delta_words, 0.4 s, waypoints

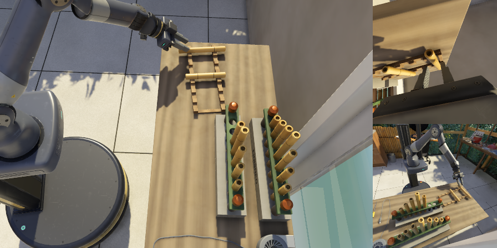R 19 849 767, 76 64 6, -8 0 100, 31. Base. Camera 903, 3 89 45, 100 -3 0

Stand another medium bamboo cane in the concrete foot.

R right 39 down 32 away 3 B500500500
